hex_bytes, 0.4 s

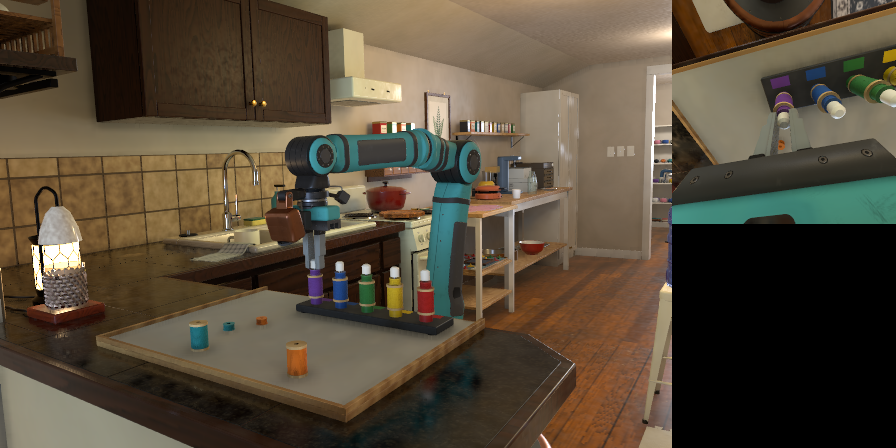R -53 219 1172, 0 100 0, 80 0 -60, 16. Camera 337, 0 12 99, 100 4 0

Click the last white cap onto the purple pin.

8038037CE800800800BAE
